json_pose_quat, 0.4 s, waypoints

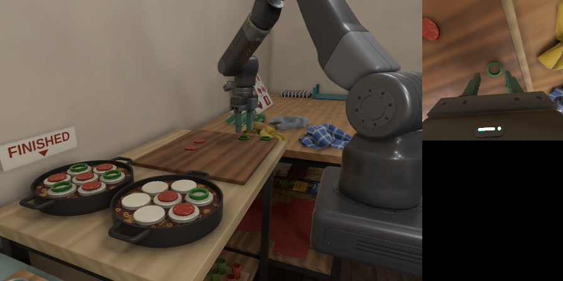R 467 -362 58, -1 1 -100, -30 -95 0, 55. Base. Camera 140 616 320, 41 -87 -29, -91 -42 -1
{"arm": {"position": [0.467, -0.362, 0.058], "rotation": [0.002, -0.988, 0.154, 0.003], "gripper": 0.055}, "base": [0.000, 0.000, 0.000]}

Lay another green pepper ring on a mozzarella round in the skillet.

{"arm": {"position": [0.469, -0.369, 0.046], "rotation": [0.001, -0.988, 0.155, 0.002]}}
